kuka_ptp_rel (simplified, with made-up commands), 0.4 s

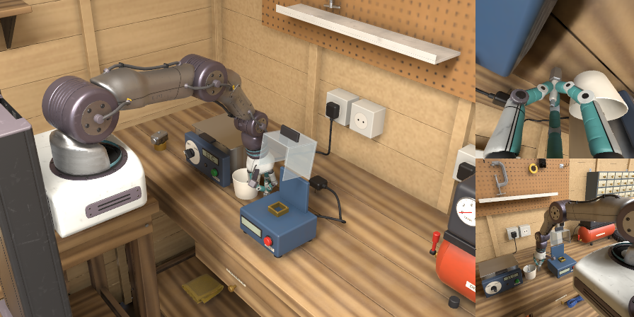R joints -9 89 55 21 -89, 570 81 54, 26 4 -96, -14 99 0, 6, tips 0 -10 123, 7 4 123, -10 6 123. Torso joints 872. Camera -270 -896 899, 52 69 -51, 79 -61 -1

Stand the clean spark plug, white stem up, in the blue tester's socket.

PTP_REL {A1 0.32, A2 -13.60, A3 29.31, A4 -21.09, A5 2.04}
GRIP(0.0)
